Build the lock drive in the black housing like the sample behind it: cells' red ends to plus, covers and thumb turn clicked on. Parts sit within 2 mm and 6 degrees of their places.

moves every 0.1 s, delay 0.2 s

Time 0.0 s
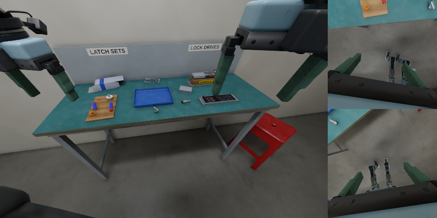C543 R541532293500600499598500482110e605501257 L428545311500600500598500482110e376494255 E509542

hold
B502502502
B509506508
B518512516
B527518523
B534524530
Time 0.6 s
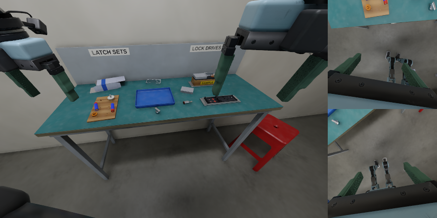C542 R541532293500600500598500482110e605501258 L428545312499600500598501482110e375494256 E509542

B540529536
B545532541
B549535544
B551537546
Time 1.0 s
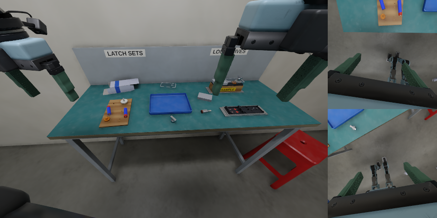C543 R541532293500600500598500482110e607501253 L428545311500600500598500482110e377494255 E509542

B551537547
B551537546
B549536544
B545533541
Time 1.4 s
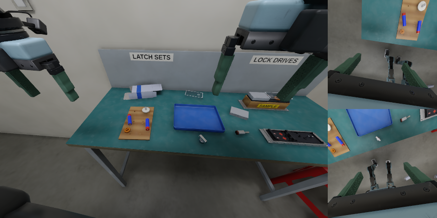C543 R541532293500600499598500482110e608501252 L428545311500600500598500482110e378494254 E509542

B540529537
B534524531
B527518524
B519513517
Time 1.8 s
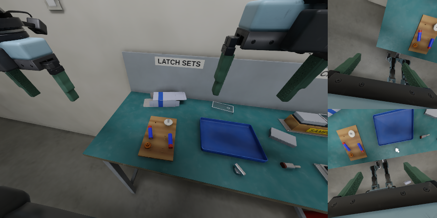C543 R541532293500600499598500482110e607500253 L428545311500600500598500481110e377493254 E509542

B511507510
hold
hold
hold
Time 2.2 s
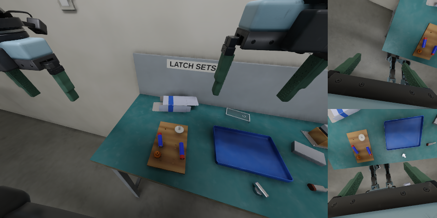C543 R541532293500600499598500482110e606500256 L428545311500600500598500481110e376493255 E509542

hold
hold
hold
hold
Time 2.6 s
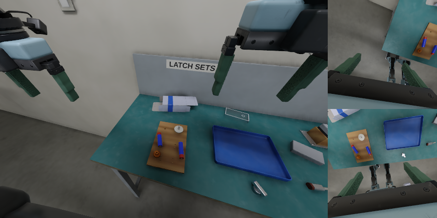C543 R541532293500600499598500482110e605501257 L428545311500600500598500482110e376494255 E509542

E499500
E484502
E455504
E422507
E396510
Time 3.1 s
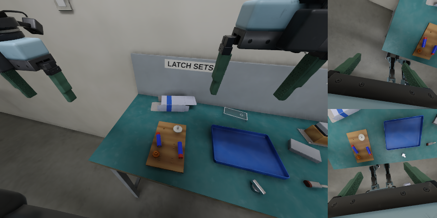C543 R539532294500600499599500485110e604500261 L425545309500600500599500485110e375493251 E507543

E388511
E400510
E430506
hold
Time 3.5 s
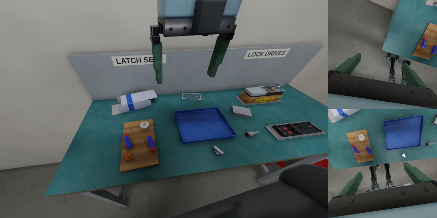C545 R513532304500600500598500522110e586500297 L402544278500600500598500521110e375493205 E486545

hold
hold
hold
hold
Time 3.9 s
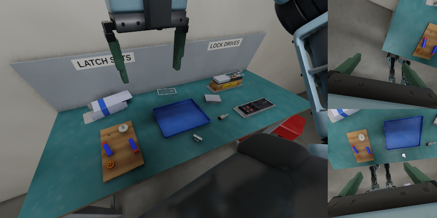C546 R495531306500600500590500545110e568499316 L393544253500600500590500544110e385492177 E473546

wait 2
R498501500
R492506502500499500500
R482515504500498499500
R470525506501497499500e471514508
R459535506501496499500e460523510
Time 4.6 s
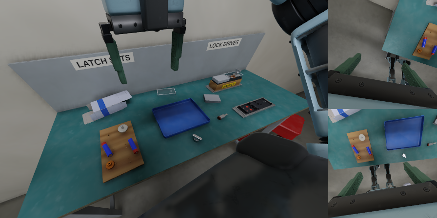C546 R493532306500600500589500545110e566500316 L393544253500600500590500544110e385492176 E472546

R452544503501494499500e454528508
R449551498501493499500e450533505
R448555492501492500500e451538502
R449556486500492501500e452542498
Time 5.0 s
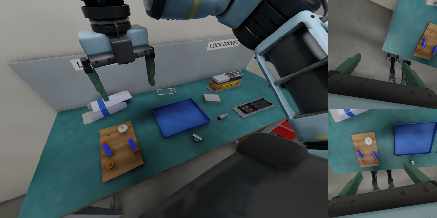C546 R476547308502600500586498551110e550509320 L393544253500600499590500544110e385492176 E472546

R454553482500492502500e456541494
R462546480500493502500e463536492
R471536481500494502500e473528491
R480525485500496501500e481519492
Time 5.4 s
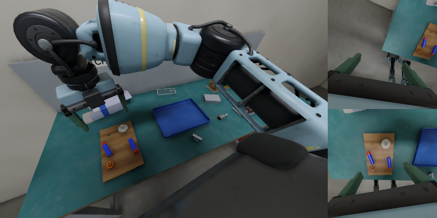C546 R455571303502600501579498561110e529526319 L393544253500600500590500544110e385492176 E472546

R489514492500498501500e491512496
R496505497
hold
hold
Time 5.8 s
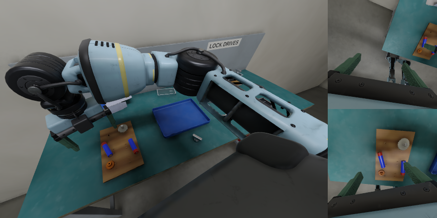C546 R446582297501600500576499566110e520535316 L393544253500600500590500544110e385493176 E472546

hold
R500508501500500500460
R500517502500500500460
R500525500500499500460
